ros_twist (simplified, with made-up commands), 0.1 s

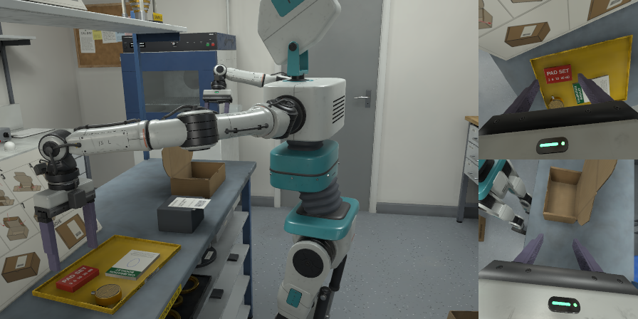R 530 -246 1086, -11 46 -88, 97 23 0, 76. L 385 691 958, 0 0 -100, 2 -100 0, 101. Base. Camera -331 1261 1400, 43 -86 -26, -90 -44 -3

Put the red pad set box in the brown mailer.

right_twist: {linear: {x: 0.000, y: 0.000, z: 0.000}, angular: {x: 0.00, y: 0.00, z: 0.00}}
right_gripper: {position: 0.076}
left_twist: {linear: {x: 0.000, y: 0.000, z: 0.000}, angular: {x: 0.00, y: 0.00, z: 0.00}}
left_gripper: {position: 0.101}
cmd_vel: {linear: {x: 0.000, y: 0.000}, angular: {z: 0.00}}
